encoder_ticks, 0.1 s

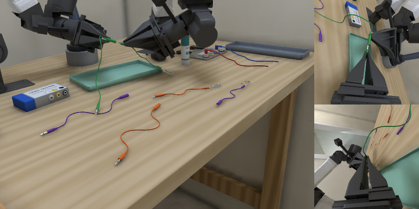R joints 85 -7 165 -46 151 -92, 250 -71 119, 91 37 -18, -2 -41 -91, 5. L joints 30 29 102 67 27 105, 275 -20 106, -57 -70 -44, -79 31 53, 5. Camera 889 -493 266, -68 62 -40, 69 73 -4
3017,1967,3926,1530,3768,998,5,2388,2378,3214,2811,2361,3246,5

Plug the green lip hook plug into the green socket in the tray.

3017,1967,3926,1530,3768,998,0,2393,2373,3217,2800,2359,3257,0
